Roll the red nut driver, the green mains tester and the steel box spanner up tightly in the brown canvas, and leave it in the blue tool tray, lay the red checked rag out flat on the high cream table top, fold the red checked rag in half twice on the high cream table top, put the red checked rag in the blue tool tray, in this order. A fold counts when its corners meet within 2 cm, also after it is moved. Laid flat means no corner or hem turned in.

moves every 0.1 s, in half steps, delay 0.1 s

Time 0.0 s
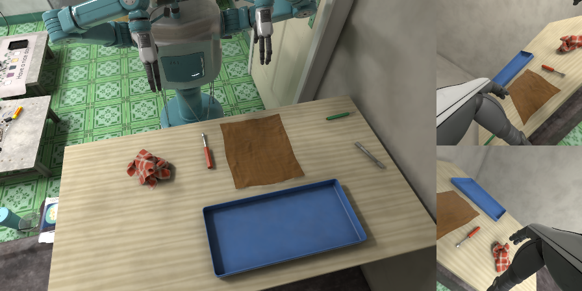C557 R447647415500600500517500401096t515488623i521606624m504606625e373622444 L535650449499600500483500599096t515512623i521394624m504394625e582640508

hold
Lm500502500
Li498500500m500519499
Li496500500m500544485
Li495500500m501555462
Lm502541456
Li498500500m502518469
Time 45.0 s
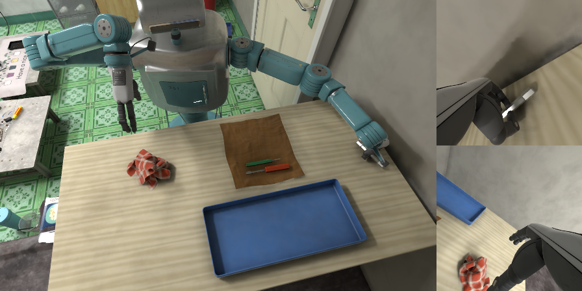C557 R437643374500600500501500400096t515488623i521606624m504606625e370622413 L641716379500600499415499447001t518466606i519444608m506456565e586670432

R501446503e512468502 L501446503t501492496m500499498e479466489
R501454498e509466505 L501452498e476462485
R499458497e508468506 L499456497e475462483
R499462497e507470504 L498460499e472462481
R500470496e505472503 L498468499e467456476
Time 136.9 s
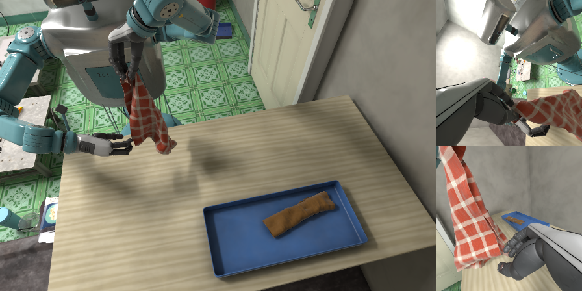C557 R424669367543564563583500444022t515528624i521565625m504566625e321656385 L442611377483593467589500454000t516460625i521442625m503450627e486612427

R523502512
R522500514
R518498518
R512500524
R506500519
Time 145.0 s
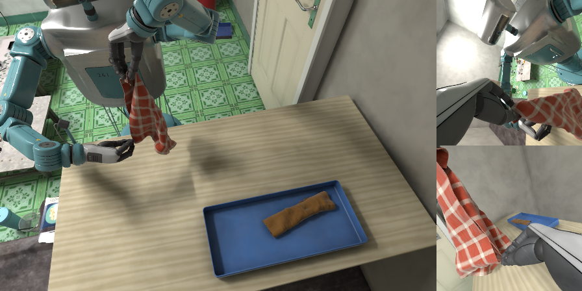C557 R427672366548547574584500446000t513542626i519550625m504547626e327664386 L442611377483593467589500454000t516460625i521442625m503450627e486612427

hold
hold
hold
hold
hold
hold
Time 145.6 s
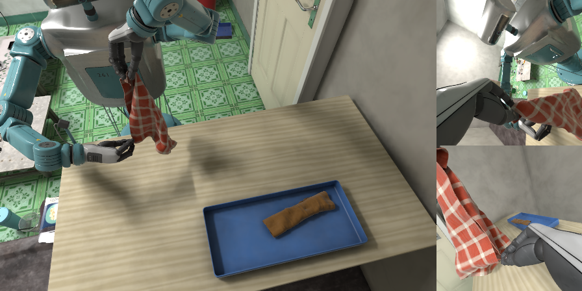C557 R427672366548547574584500446000t514543625i520550625m504547626e327664386 L442611377483593467589500454000t516460625i521442625m503450627e486612427

hold
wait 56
R496504498
R491508495t502510496i500494497m500501498
R489512494t502493500i501509501m500512500
R491514495503500499500t502485500i501520500m499524502
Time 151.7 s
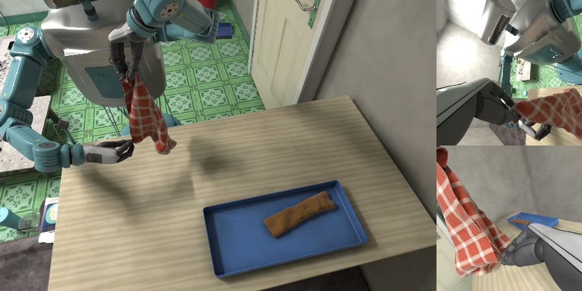C557 R426672366548547574584500446000t514543625i520550626m504548626e327665386 L442611377483593467589500454000t516460625i521442625m503450627e486612427

R492518498510504494500t501480499m500520500
R492524498517508489500t500483499i500514499m500513499
R493528501523512483500m501505499
R495532502525512482500i500503500
R496532503524512483500m500501500
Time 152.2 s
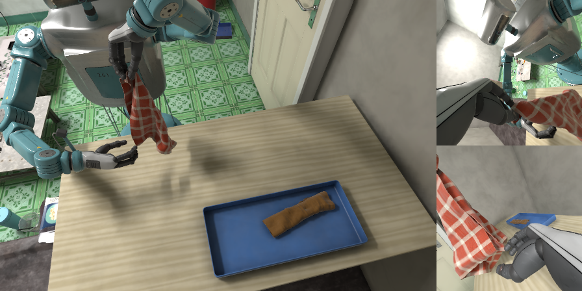C557 R424677365554535576582500442033t515523624i521571625m504571625e324672389 L442611377483593467589500454000t516460625i521442625m503450627e486612427

R496528503522510484500
R497516501513506489500
hold
hold
hold
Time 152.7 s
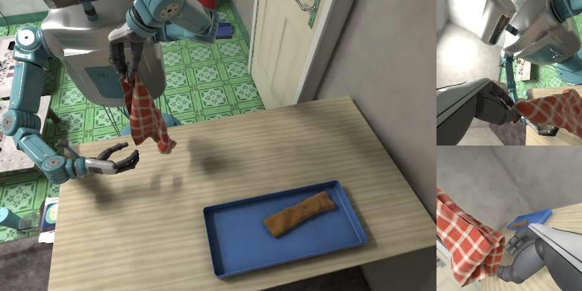C557 R424682365563517576577500436036t515521624i521572625m504572625e322682393 L442611377483593467589500454000t516460625i521442625m503450627e486612427

hold
hold
R504504514
R509508525
R511510531
R511508531
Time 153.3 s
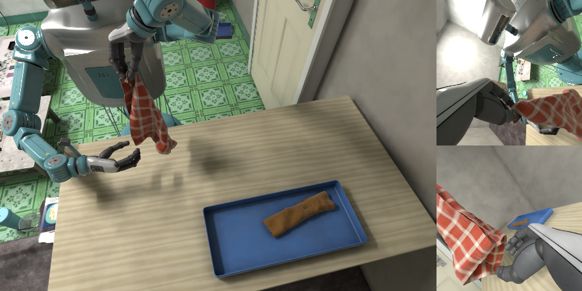C557 R425683368563517576577500436036t515521624i521572625m504572625e321683393 L442611377483593467589500454000t516460625i521442625m503450627e486612427

R514504530
R516502529
R516500529
R516498529
R516498529
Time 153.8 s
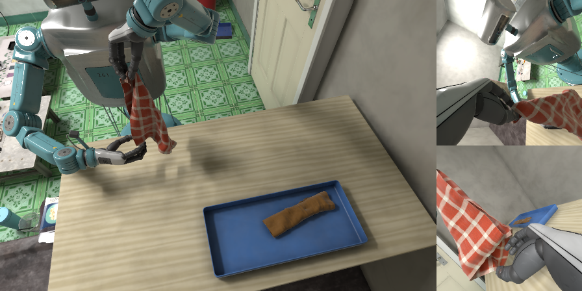C557 R428684376563517576577500436036t515521624i521572625m504572625e320685395 L442611377483593467589500454000t516460625i521442625m503450627e486612427

R516494526
R511484517
R503472506
R497468501
R492468498
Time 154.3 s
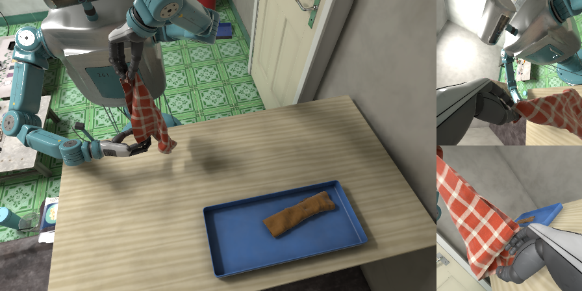C557 R431680381563517576577500436036t515521624i521572625m504572625e320684394 L442611377483593467589500454000t516460625i521442625m503450627e486612427

R491468495
R488472493
R491482495
hold
hold
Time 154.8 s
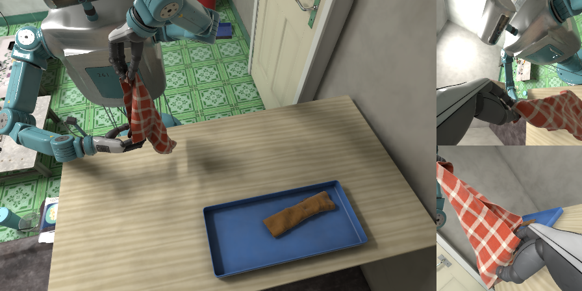C557 R429673380563517576577500436036t515521624i521572625m504572625e318680393 L442611377483593467589500454000t516460625i521442625m503450627e486612427

hold
hold
hold
hold
hold
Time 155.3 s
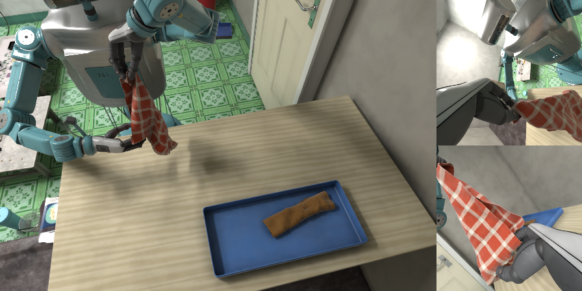C557 R429673380563517576577500436036t515521624i521572625m504572625e318680393 L442611377483593467589500454000t516460625i521442625m503450627e486612427

hold
hold
hold
hold
hold
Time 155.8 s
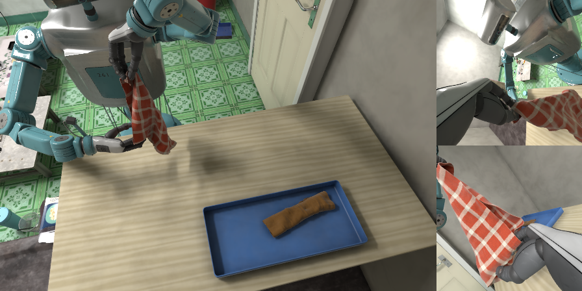C557 R429673380563517576577500436036t515521624i521572625m504572625e318680393 L442611377483593467589500454000t516460625i521442625m503450627e486612427

hold
hold
R499498497t500503500i500497500m500497500
R499496493t500505500i500495500m500495500
R500496491i500495500m500495500
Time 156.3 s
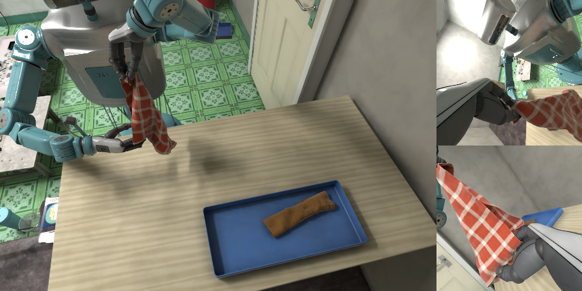C557 R429673380563517576577500436033t515522624i521571625m504571625e318680393 L442611377483593467589500454000t516460625i521442625m503450627e486612427

R500498491t500504500i500495500m500495500
R500498491t500503500i500495500m500495500
R497496492t500503500i500495500m500495500
R497496492t500504500i500495500m500495500
R499498493i500495500m500495500
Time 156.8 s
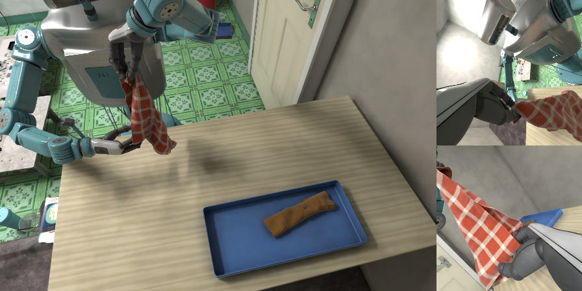C557 R429672377563517576577500437020t515528624i521563626m504563625e319679392 L442611377483593467589500454000t516460625i521442625m503450627e486612427

R501498494t500504500i500494500m500495500
Rt500504500i500494500m500495500
R500500500t500504500i500494500m500495500
Rt500504500i500494500m500494500
Rt500504500i500494499m500494499
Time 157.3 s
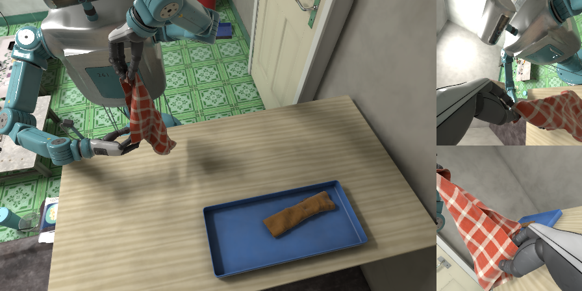C557 R429672376563517576577500436006t516534624i521554626m504555626e319679392 L442611377483593467589500454000t516460625i521442625m503450627e486612427

Rt500504500i500493498m500494499
Rt499504500m500495500
Rt499505500
Rt500507500
Rt500506499i499498500m500498499
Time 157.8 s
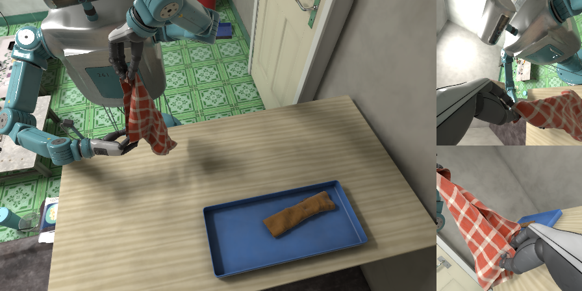C557 R429672377563517576577500436000t515536625i522550625m504548626e319679392 L442611377483593467589500454000t516460625i521442625m503450627e486612427

Rt501512496i499493498m501495498
Rt501517494i498488496m501493497
Rt502519493i499488495m501493497
hold
Ri499490496
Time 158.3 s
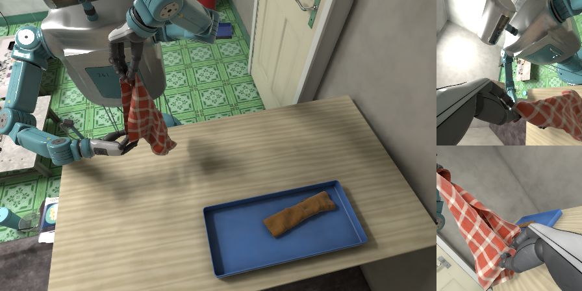C557 R429672377563517576577500436000t515536626i521548625m505547626e319679392 L442611377483593467589500454000t516461625i521442625m503450627e486612427

hold
hold
hold
hold
hold
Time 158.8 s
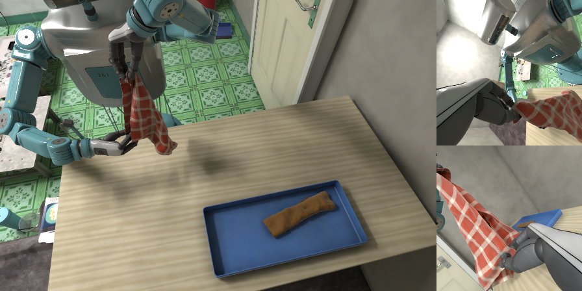C557 R429672377563517576577500436000t515536625i521548625m505547626e319679392 L442611377483593467589500454000t516461625i521442625m503450627e486612427

hold
hold
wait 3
Rt501515495i499494498m500498498
Rt500501498i500510502m499510499
R501500498t500489499i500518502m499519500
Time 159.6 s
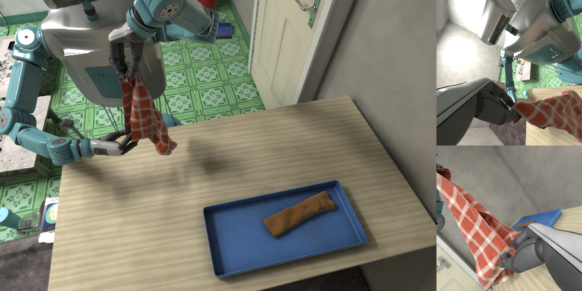C557 R429672377563517576577500436000t515536625i521548625m505548626e319679392 L442611377483593467589500454000t516461625i521442625m503450627e486612427

Rt500486499i500518500m500522500
Rt500486500i500516499m500516500
Rt500493500i500510499m500507500
Rm500502500
hold
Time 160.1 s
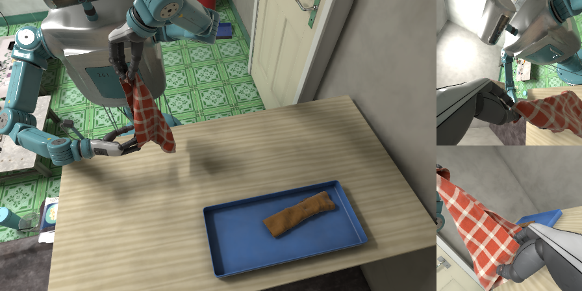C557 R429672376563517576577500436033t515523624i521570626m504571626e319679392 L442611377483593467589500454000t516460625i521442625m503450627e486612427

hold
hold
hold
hold
R503500499
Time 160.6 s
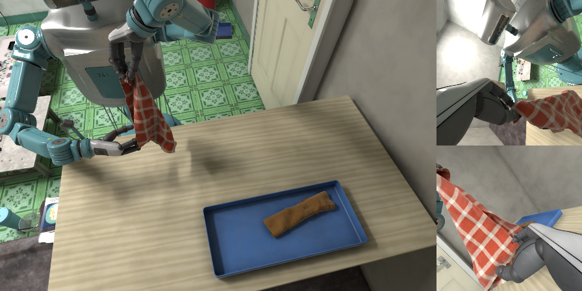C557 R429672376563517576577500436035t515522624i521572626m504571626e319679392 L442611377483593467589500454000t516460625i521442625m503450627e486612427

hold
hold
R501500498
hold
hold
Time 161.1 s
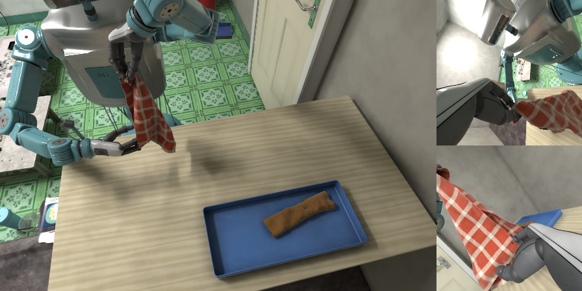C557 R429672376563517576577500436035t515522624i521572626m504571626e320679392 L442611377483593467589500454000t516460625i521442625m503450627e486612427

hold
hold
hold
hold
hold
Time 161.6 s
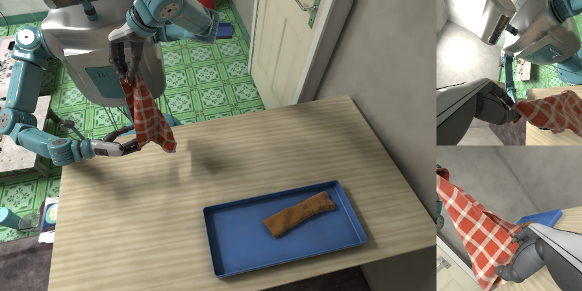C557 R429672376563517576577500436035t515522624i521572626m504571626e320679392 L442611377483593467589500454000t516460625i521442625m503450627e486612427

hold
hold
hold
R503500495t500496500i500504500m500504500
R504502488t500491500i500509500m500510500
R504502484t500486500i500514500m500515500
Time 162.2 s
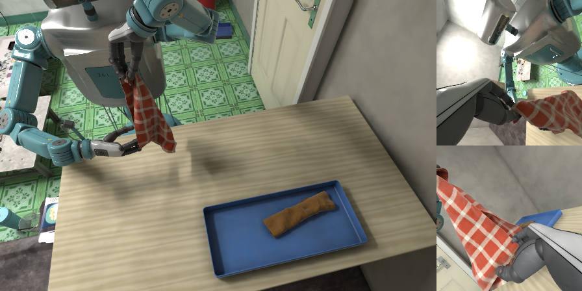C557 R430672375563517576577500436039t515520624i521574626m504573626e320679392 L442611377483593467589500454000t516460625i521442625m503450627e486612427

R504500484t500486500i500514500m500514500
R503500486
R503502486
R503502486
R503502486
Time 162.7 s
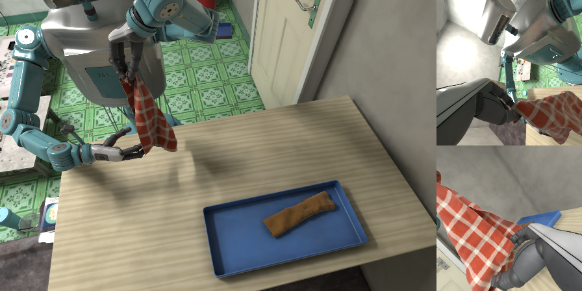C557 R431672371563517576577500437069t515505624i521589626m504589626e323679391 L442611377483593467589500454000t516460625i521442625m503450627e486612427

R502500492
hold
hold
hold
hold
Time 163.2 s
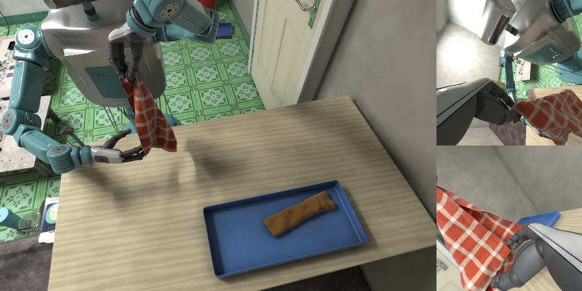C557 R431672370563517576577500437070t515504624i521589626m504589626e325678391 L442611377483593467589500454000t516460625i521442625m503450627e486612427

hold
hold
hold
hold
hold
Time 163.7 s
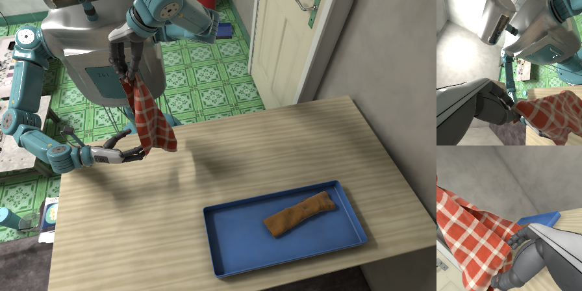C557 R431672370563517576577500436070t515504624i521589626m504589626e325678391 L442611377483593467589500454000t516460625i521442625m503450627e486612427

hold
hold
hold
hold
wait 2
R504498500t500502500m500498500
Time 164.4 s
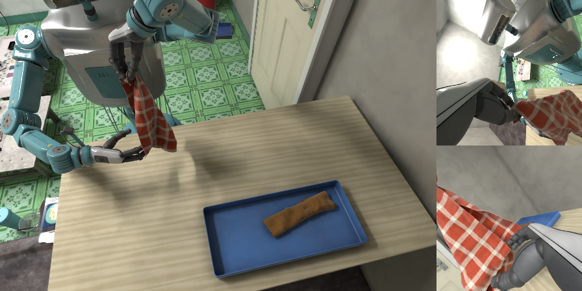C557 R431672370563517576577500436070t515504624i521589626m504589626e325678391 L442611377483593467589500454000t516460625i521442625m503450627e486612427

R508498502t500508500i500495500m500492500
R511496501t500512500i500490500m500488500
R509498500t500511500m500488500
R509498500t500510500i500490500m500487500
R509498500t500510500i500488500m500494500
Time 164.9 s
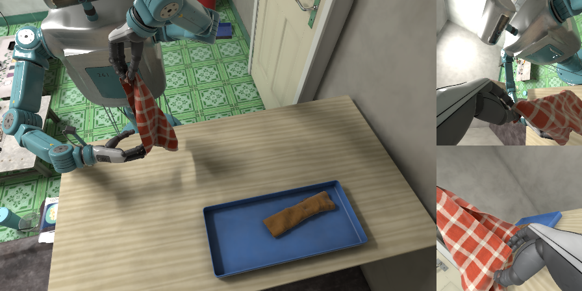C557 R433672370563517576577500437050t515515625i521581626m504578626e326678391 L442611377483593467589500454000t516460625i521442625m503450627e486612427

R511496501t500502500i500494500m500495500
R510496503t500503500i500494500
R510498503t500501499i500496499m500498499
R509498500t501506499i500493499m500497499
R509498500t500501500i500498500m500499500
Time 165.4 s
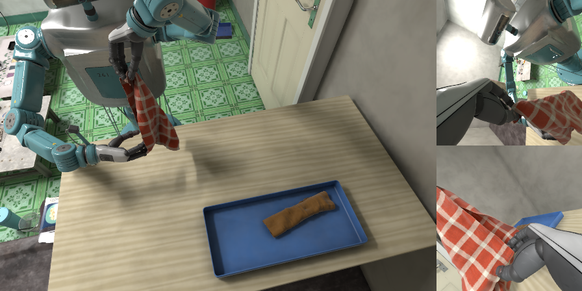C557 R435671371563517576577500437032t515522624i521570626m504570626e328677390 L442611377483593467589500454000t516460625i521442625m503450627e486612427

R511498501t500503500i500497500m500498500
R511498501t500499500i500503500m500501500
R508496502
R504498500
R502500501
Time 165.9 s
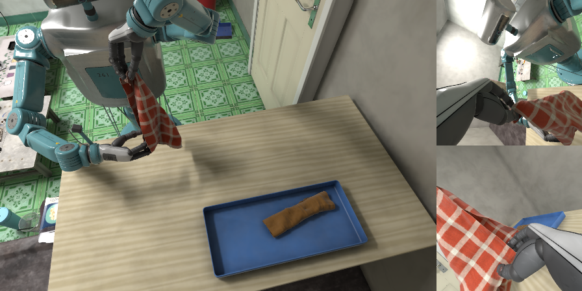C557 R438670371563517576577500437029t515525624i521568625m504569625e330677390 L442611377483593467589500454000t516461625i521442625m503450627e486612427

hold
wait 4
R499498497t500504500i500495500m500496500
R498498495
R497498494i500495500m500495500
R497500494t500503500i500495500m500495500
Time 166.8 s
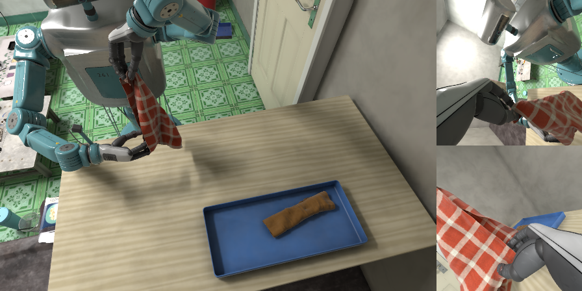C557 R438670370563517576577500436024t515527624i521566625m504566625e331676390 L442611377483593467589500454000t516461625i521442625m503450627e486612427

R497500494i500495500m500495500
R498498495t500503500i500495500m500495500
Rt500503500i500495500m500495500
Rt500503500i500495500m500495500
Rt500503500i500494500m500495500
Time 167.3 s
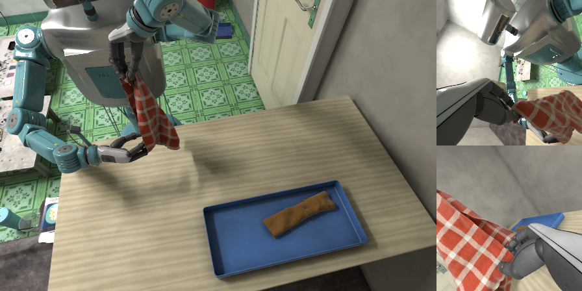C557 R437670369563517576577500436012t516531624i521558626m504558625e331676390 L442611377483593467589500454000t516460625i521442625m503450627e486612427

Rt499503500i500494500m500495500
Rt499504500i500494499m500495500
Rt500504500i500494499m500495500
Rt500504500i500495499m500495500
Rt500504500m500495500
